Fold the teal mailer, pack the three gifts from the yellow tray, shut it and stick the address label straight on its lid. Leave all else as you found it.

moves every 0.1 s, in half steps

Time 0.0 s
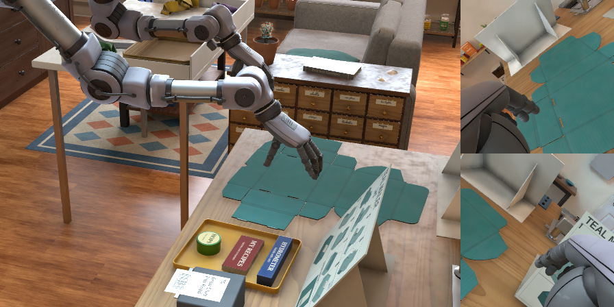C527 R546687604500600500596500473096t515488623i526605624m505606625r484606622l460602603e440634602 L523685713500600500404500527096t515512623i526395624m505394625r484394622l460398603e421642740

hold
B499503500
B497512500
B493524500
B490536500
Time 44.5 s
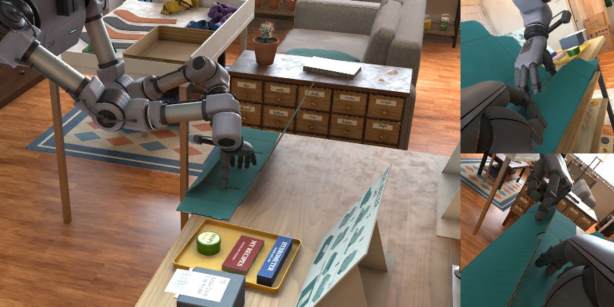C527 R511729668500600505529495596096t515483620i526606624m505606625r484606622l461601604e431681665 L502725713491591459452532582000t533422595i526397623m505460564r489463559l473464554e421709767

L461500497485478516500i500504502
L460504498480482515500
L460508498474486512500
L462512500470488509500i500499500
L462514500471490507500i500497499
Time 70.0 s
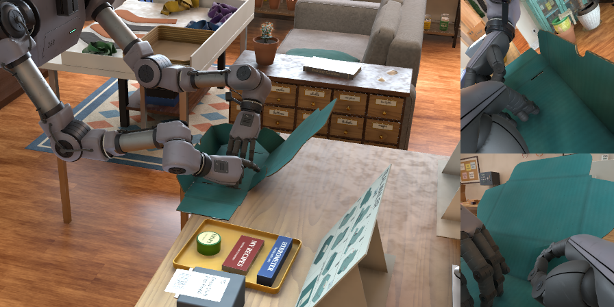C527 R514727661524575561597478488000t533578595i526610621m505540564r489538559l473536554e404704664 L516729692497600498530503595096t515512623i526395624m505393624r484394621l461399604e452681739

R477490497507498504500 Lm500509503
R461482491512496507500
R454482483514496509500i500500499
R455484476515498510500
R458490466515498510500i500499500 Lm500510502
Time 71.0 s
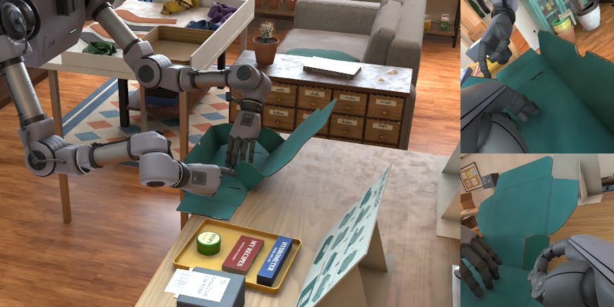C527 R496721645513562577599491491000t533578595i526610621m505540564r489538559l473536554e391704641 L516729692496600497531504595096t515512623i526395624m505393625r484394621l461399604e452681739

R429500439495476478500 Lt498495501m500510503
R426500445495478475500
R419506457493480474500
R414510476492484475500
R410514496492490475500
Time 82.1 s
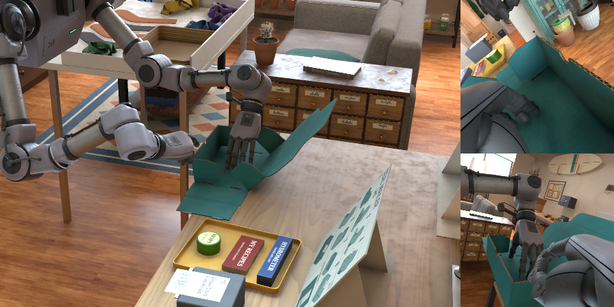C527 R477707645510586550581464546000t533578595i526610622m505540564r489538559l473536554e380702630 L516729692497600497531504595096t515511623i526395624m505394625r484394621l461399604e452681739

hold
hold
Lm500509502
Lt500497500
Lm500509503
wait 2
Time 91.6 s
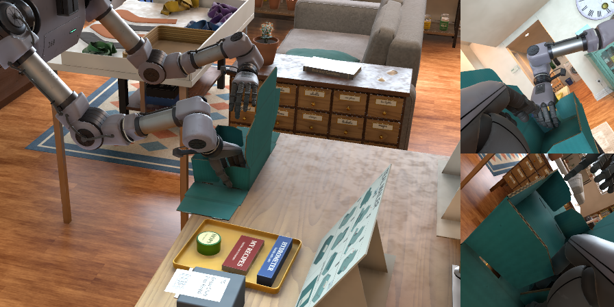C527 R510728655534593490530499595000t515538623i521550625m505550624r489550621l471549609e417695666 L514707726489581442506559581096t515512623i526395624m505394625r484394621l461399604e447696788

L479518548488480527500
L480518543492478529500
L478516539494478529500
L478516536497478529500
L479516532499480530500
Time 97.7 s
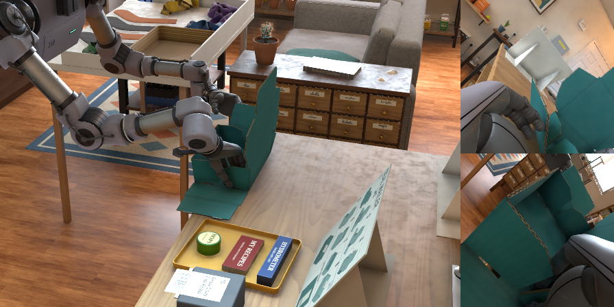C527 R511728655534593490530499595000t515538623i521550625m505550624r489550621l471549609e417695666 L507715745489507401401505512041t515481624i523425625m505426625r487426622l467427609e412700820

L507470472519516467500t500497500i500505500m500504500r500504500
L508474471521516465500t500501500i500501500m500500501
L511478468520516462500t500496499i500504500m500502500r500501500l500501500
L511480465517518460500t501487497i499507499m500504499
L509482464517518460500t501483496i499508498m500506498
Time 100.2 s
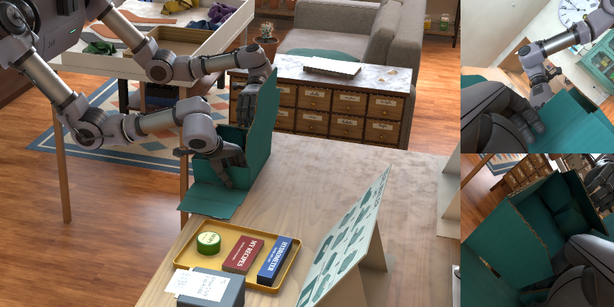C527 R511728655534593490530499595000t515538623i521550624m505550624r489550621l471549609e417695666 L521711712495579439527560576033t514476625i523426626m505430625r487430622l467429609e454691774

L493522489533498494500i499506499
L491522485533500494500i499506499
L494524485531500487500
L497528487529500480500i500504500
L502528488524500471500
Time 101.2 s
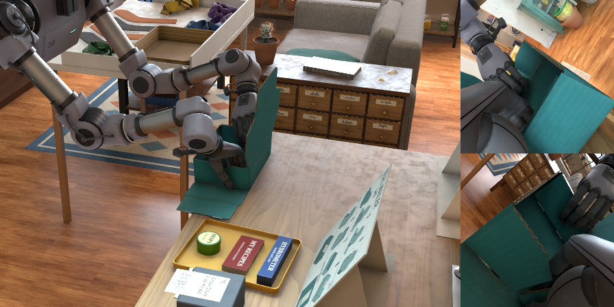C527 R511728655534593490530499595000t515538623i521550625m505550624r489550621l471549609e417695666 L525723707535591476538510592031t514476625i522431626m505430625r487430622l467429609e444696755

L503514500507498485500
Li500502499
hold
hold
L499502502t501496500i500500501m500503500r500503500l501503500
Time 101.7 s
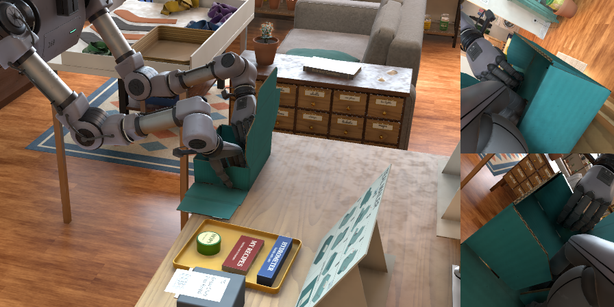C527 R511728655534593490530499595000t515538623i521550625m505550624r489550621l471549609e417695666 L526724707541589479538505592031t514476625i522431625m505430625r487430622l467429609e441697753

L500504503502500501500t501494500i500499500m500505500r500505500l501505500
Lm500505500l501505500
L500504503503500500500t500495500m500502500r500505500l501505500
L500504503503502500500t500500499m500501500
L500504503t501487496i499507499m500504498
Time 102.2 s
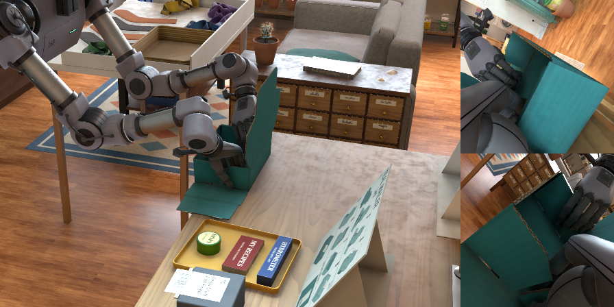C527 R511728655534593490530499595000t515538623i521550625m505550624r489550621l471549609e417695666 L526725707540589480539503592024t515471625i523429625m505433626r488436622l468436610e442696753

L502504504503500503500t502474490i499515497m500508497
L502504504504500501500t504465484i498520494m500512495
L502506504t504468485
L502506501503502500500i498520494m500512496r500502500
L503506503
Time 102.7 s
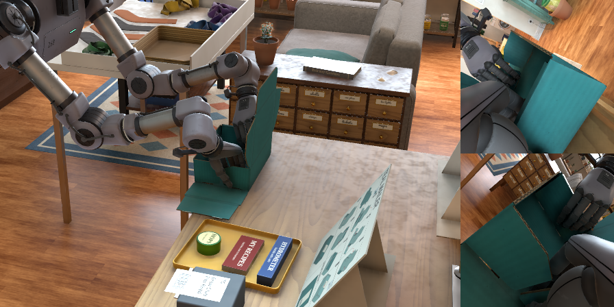C527 R511728655534593490530499595000t515538623i521550625m505550624r489550621l471549609e417695666 L527725708539590481540502592018t516465623i522431625m505434625r488437622l468436609e444695753

L503506503504500501500m500512496
L502508504504500501500r500506498
hold
L500508503503500500500
L502506501t504472487i499517495m500510498l500502500
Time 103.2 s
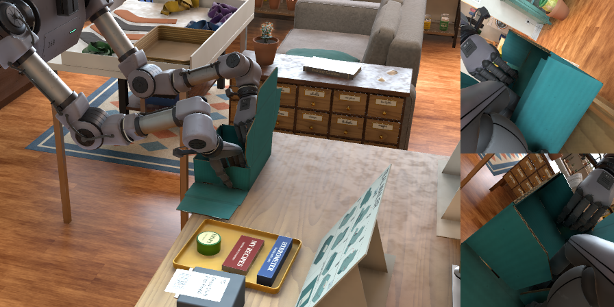C527 R511728655534593490530499595000t515538623i521550625m505550624r489550621l471549609e417695666 L528725709539591483541500591009t515461622i522437624m505439623r488441621l468436609e445695753

hold
Lt503476488m500508498l501503500
Rt503522491i499489495m500495498l499500500 L497504497498500499500t503478491l501503500
Rt501508498i500496499m500498500r500499500 L497504497493500486500t502485494i499509497m500506498
Rt500499500i500501500m500501500r500501500 L497504497488500474500t501489496i500506498m500504499r500501500
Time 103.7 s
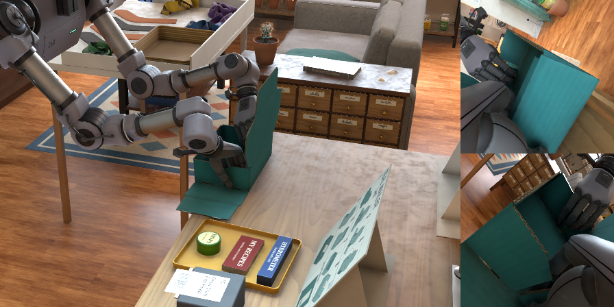C527 R511728655534593490530499595000t515536624i521549624m505550625r489549621l471549609e417695666 L528725709545587480541500591004t515459622i522439624m505440624r488441621l469440609e443696753

Rl500501500 L494504498487500469500t501492498i500504499
Rt500500499i500502500r500502500 L496504499487500469500t500494498i500503499m500504499
Ri500503501m500502500r500502500l500502500 L496504499487500471500t500496499i500502500m500504499
Rt500500499i501506501m500504500r500504500l499504500 L497508500488500474500i500503500
Rt500499499i501508501m500504500 L497512500493500484500t500496499l500501500
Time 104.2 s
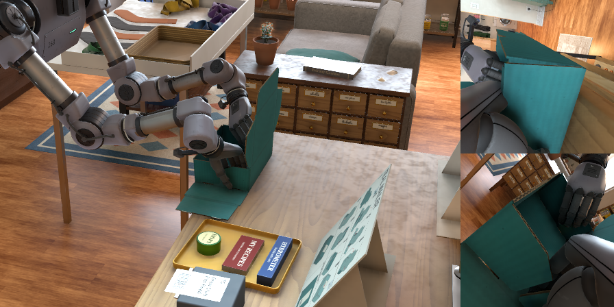C527 R511728655534594490530499595003t514533624i521549623m505553624r489553621l471552609e417695666 L529725708565571472540500592006t516461623i522439624m505441625r488441621l469441609e433703757

Ri501509502 L496520502i500502500
Ri501509503 L496526502t499495499l500502500
Ri501509503 L494530501t500493498r500499500
Rt501500502i501511504m500505501r499506500l499507500 L493534502
Rt501500501i501508503m500504501 L495536503
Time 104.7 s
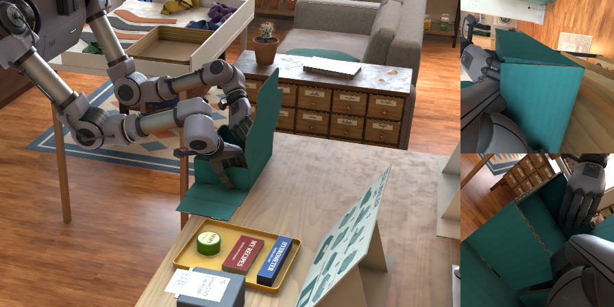C527 R511729655534594490531499595005t514533623i521551622m505556624r488555621l470555609e417695666 L529725708565571472540500592006t515461623i522440625m505441625r488441621l470442610e432703757

Rt501504500i500505503m500502501 L495538503t501493498
Rt501506498i500503501m500496499r501494500l501495500
Rt501505499i500503502
hold
Rt501503499m500499500r500497500
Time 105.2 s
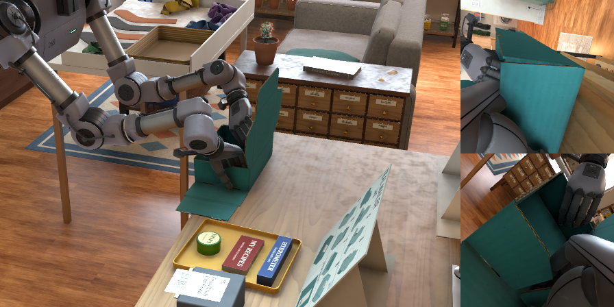C527 R511728655534594490531500595002t514535623i521551622m505554624r489552621l471554609e417695666 L529726708564572473539500592006t515461623i522440625m505441625r488440621l470442610e432703757

Rl500499500 L495534503t501495499m500502500
Rt501501500i500504503 L496526502t500498500i500501500m500501500
Ri500505503 L497514500496504492500t500501500i500499500m500499500
R490526500t501500501 L501502498496506492500r500499500l500499500
Rm500500501r500499500l500499500 L503492497498506493500i500499500r500498500l500498500
Rt501499501i501507503 L501492496500504497500t500501500i500498500m500499500r500498500
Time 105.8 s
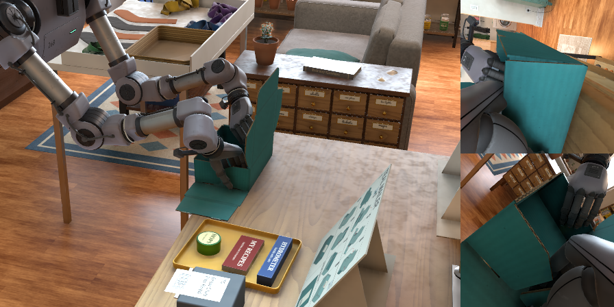C527 R511728655534594490531499595002t514535624i521550622m505555624r489552622l471553609e417695666 L530725708564571471541500591009t515464624i522439625m505440625r488439621l470442610e434703757

Rm500501501 L498494496502500504500t500502500i500497500m500497500r500497500l499497500
Rt501498500 L495498496504498508500t500509500i501493500m500493500r499494500l499493500
L494498498505498509500t500514500i501490501m500490501r499490501l497488500
L494500498507498511500t500517500i501487501m500488501r499489501
Rt501498501 L494502498507498511500t500514500i501487500m500488500r499488501l498489500
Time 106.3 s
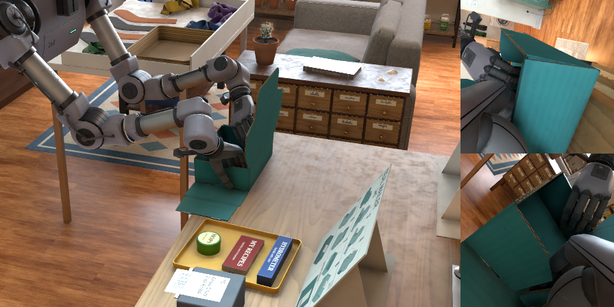C527 R511728655534594490531500595003t514534623i521550622m505555625r489551621l471553609e417695666 L529724707558577476540499592037t515479624i523426625m505428626r487428622l467429610e436700754

L494500498507498511500t500511500i501488500m500488500r499488500l497488500
L494500498507498511500t500510501i501488500m500489500r499488500l497487500
L494502498507500511500t500511500i501488500m500489500r499488500l498490500
L494500498507500511500t500510500i501490500m500490500r499490500l499493500
L494500498507498511500i500495500r499495500
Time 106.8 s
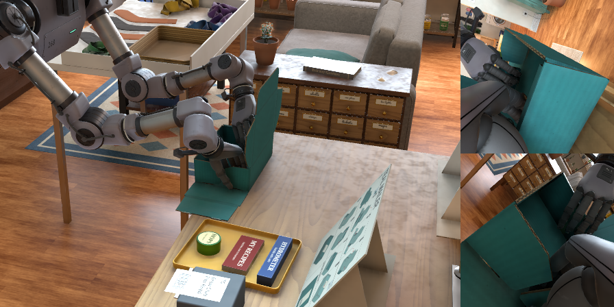C527 R511728655534593489531500595003t514535624i521551622m505555625r489551621l471553609e417695666 L528723706551584481540497592070t515495624i525408625m505411626r485410622l464413610e439698751

L493502499505498512500i500499500l499497499
L494500498505498509500i500502500l499497499
L494500498507498511500
L494502498507498511500
L496500499507498511500
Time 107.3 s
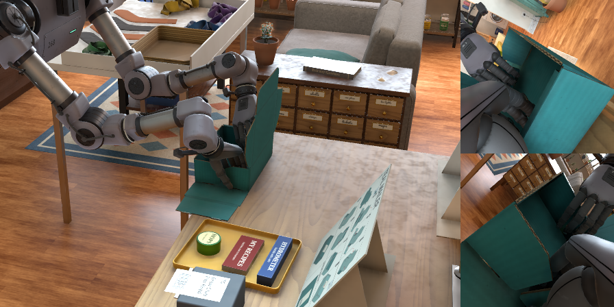C527 R511728655534593489531500595003t514535624i521551622m505555625r489551621l471553609e417695666 L527723706542590487538495592073t515497624i524409625m505409625r485409622l463409608e442695748

L494500498507498511500
L494500498505498509500
L496506499502498507500
L497514500
L496516502502500501500
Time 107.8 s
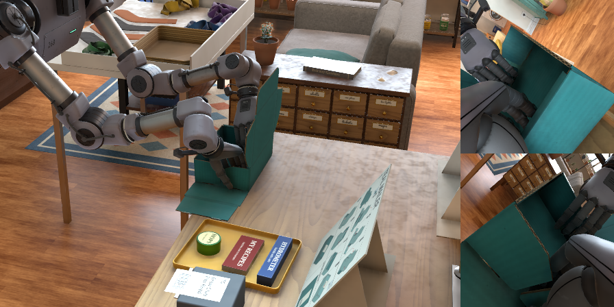C527 R511728655534593489531500595003t514535624i521551622m505555625r489551621l471553609e417695666 L527725705537592490537495593073t515497624i524409625m505409625r485409622l463409608e444692747

L494516501
L496518502
L496520502
L496520502
L496524502
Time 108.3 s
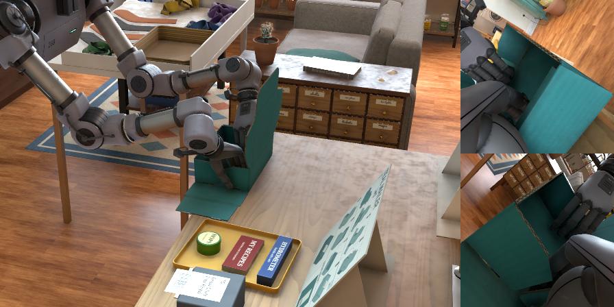C527 R511728655534593489531500595003t514535624i521551622m505555625r489551621l471553609e417695666 L527727705536592489538496593072t515497624i524410625m505409625r485409622l463409608e444693747

L496526502
hold
hold
R483500499498496499500t500499500i500504502 Li500499501
R476474498498492493500t500499500i500501500
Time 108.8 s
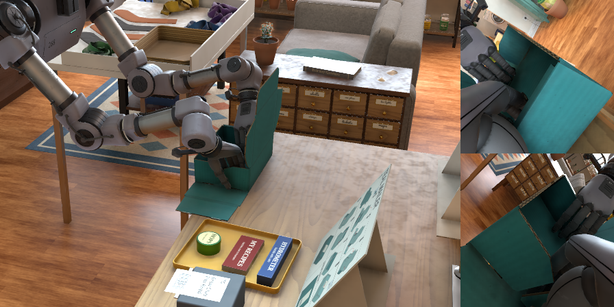C527 R509727655535593489529500596006t515534624i521554624m505555625r489551621l471553609e416696666 L527727705536593488538497592072t515497624i524410625m505409625r485409622l463409608e445693748

R476448498497490487500m500501500r500501500l500501500
R475432495496490483500t500496500i500505500m500507500r499508500l499505500
R462428492495494481500t500494500i501510502m500509500r499511500l498510500
R449432489501500480500t501491500i501514502m500511500r499515500l497514500
R442454486516512493500t501490500i501513501m500511500r499509500l498511501
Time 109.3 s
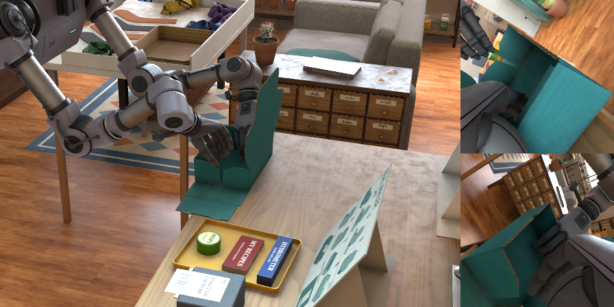C527 R500709653551586490525497597022t515527624i522564625m505566625r488564621l468564609e409701665 L527727705536593488538498592072t515497624i524410625m505409625r485409622l463409608e445693748

R441478480531524507500t500489501i501513501m500511500r499513500l497513501
R447496480539528516500t500488501i501513501m500511500r499511500l497512500
R453506482542526519500t500488500i501512500m500511500r499512500l497514500
R456510482543526520500t500488500i501512500m500511500r499513500l497513500 Li500498501
R458512481540526520500t500488500i501512500m500512500r499513500l498511500
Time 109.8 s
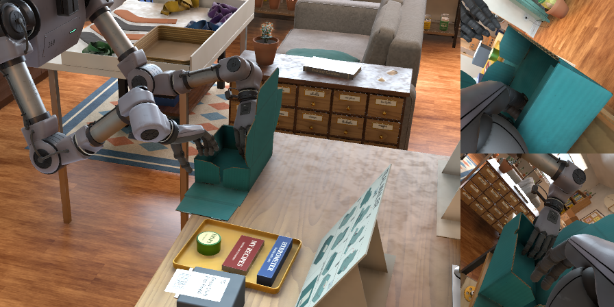C527 R487709649536592511551470581058t515510625i524583625m505583625r486582622l464585610e393706649 L527727705536593488538498592072t515497624i524410626m505409625r485409622l463409608e445693748

R461514481539526522500t500488500i501512500m500512500r499513500l498509498
R461516481539524522500t500488500i501511500m500512500r499512500l498509497 Li500498500
R460516480540526520500t500488500i501511500m500511500r499511500l498509496
R460516483540526520500t500489499m500511500r499511500l498509496
R460518483540524520500t500491498i501509499m500511499r499510500l498507496
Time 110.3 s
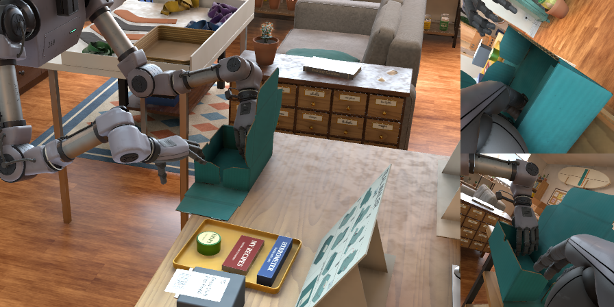C527 R476712645524589539575458551094t515491624i525600626m505601626r484600622l462596606e375705634 L527727705536593488538498592072t515497624i524410626m505409625r485409622l463409608e445693748

R463518482540524520500m500507500
R461520481540524520500i500505499r500504500 Li500498500
R461522484540524520500m500501500
R463522482540524520500
R464524484540524520500 Li500497499
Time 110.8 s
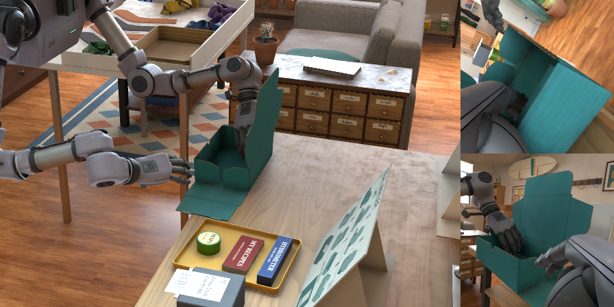C527 R466717642520573566591461516096t515487623i526606624m505606625r484606622l461599605e357700623 L527727705536593488538498592073t515497624i524410626m505409625r485409622l463409608e445693748

R464526484542524519500
R465526486543524517500
R469528487541522516500
R472532487544522516500
R475534490544522513500 Li500498501
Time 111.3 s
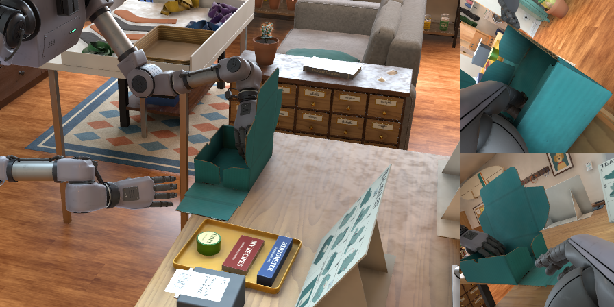C527 R459724639527544585595477481096t515487623i526606624m505606625r484606622l461599605e345695619 L527727705536593488538497593073t515497624i525409624m505409625r485409622l463409608e445693748

R479536491544520510500
R485542493546520507500
R489544494547520505500
R490544497549518504500 Li500497501
R490542497544518503500
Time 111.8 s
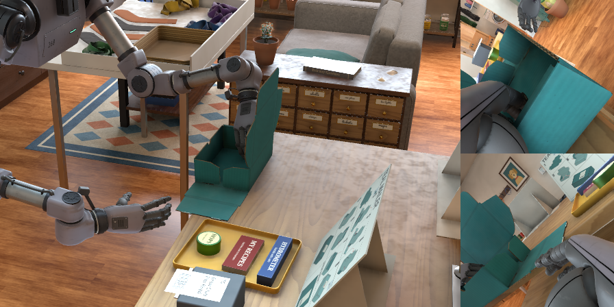C527 R456733637543506590591496458096t515487623i526606624m505606625r484606622l461599605e343698625 L527727705536593488538497593073t515497624i524409625m505409625r485409622l463409608e445693748

R494526498527512502500
hold
hold
hold
hold
R496502499
